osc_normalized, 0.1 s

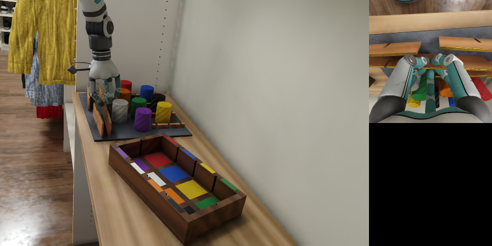R 455 309 56, 12 -4 -99, 78 63 7, 19, tips 0 -18 146, 17 -6 147, 10 14 147, -10 14 146, -17 -5 147. Base. Camera 358 -755 503, 32 85 -42, 95 -28 16

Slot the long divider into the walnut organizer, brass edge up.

[0.000, 0.000, 0.000, 0.000, 0.000, 0.000, 0.85, 0.000, 0.000, 0.000, -0.006, 0.007, 0.001, -0.008, -0.009, 0.002, 0.008, -0.011, 0.001, 0.016, 0.009, -0.001, 0.000, 0.000, 0.000]
